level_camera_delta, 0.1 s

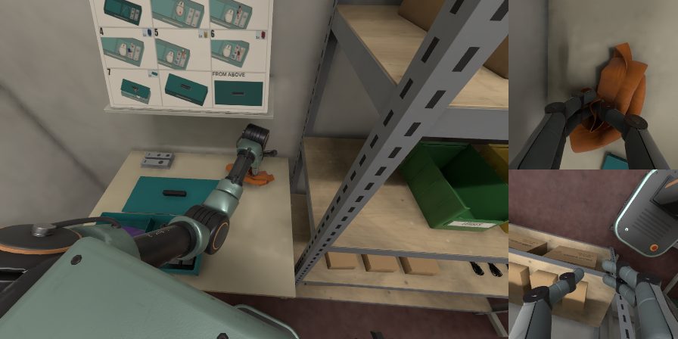R 302 715 -17, 11 98 14, -97 14 -20, 26, tips 0 -22 145, 12 21 147, -12 21 146. L -1 649 549, -3 97 25, 7 26 -96, 0, tips 0 7 146, 12 -4 148, -12 -5 147. Base. Head 22 50. Camera 1490, 0 77 64, 100 0 0

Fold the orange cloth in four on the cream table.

R500500500500500500501t500500500i500501500m500500500 L499477485505501494500t500481490i500517491m500515493 B500500500
